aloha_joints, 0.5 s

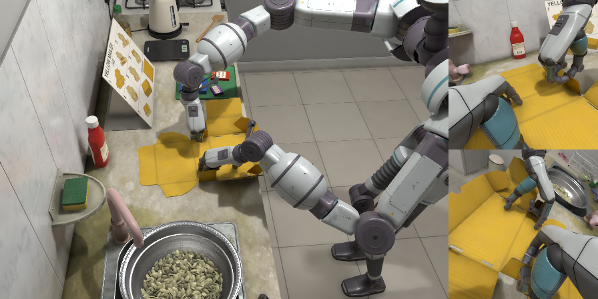R joints 105 25 -104 65 111 -65 -57, 821 -100 945, 0 -31 -95, -1 95 -31, 0, tips 25 47 132, 28 65 135, 8 56 79. L joints 51 27 -37 102 31 -70 50, 758 54 921, 2 -38 -93, -100 -3 -1, 74, tips 22 9 151, 23 -116 156, 9 -54 92. Torso joints 515. Base. Camera 842 1146 2112, -7 -70 -71, -100 9 1
[0.896, 0.479, -0.637, 1.785, 0.548, -1.228, 0.872, 0.62, 0.022, 0.009, 0.151, 0.023, -0.116, 0.156, 0.009, -0.054, 0.092, 1.840, 0.439, -1.812, 1.127, 1.933, -1.131, -0.991, 0.00, 0.025, 0.047, 0.132, 0.028, 0.065, 0.135, 0.008, 0.056, 0.079, 0.515, 0.000, 0.000, 0.000]

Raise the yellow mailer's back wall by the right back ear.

[0.946, 0.493, -0.656, 1.785, 0.615, -1.240, 0.763, 0.67, 0.021, 0.012, 0.152, 0.021, -0.126, 0.154, 0.009, -0.054, 0.093, 1.834, 0.415, -1.804, 1.082, 1.928, -1.143, -1.020, 0.00, 0.027, 0.062, 0.124, 0.031, 0.051, 0.125, 0.008, 0.056, 0.079, 0.515, 0.000, 0.000, 0.000]
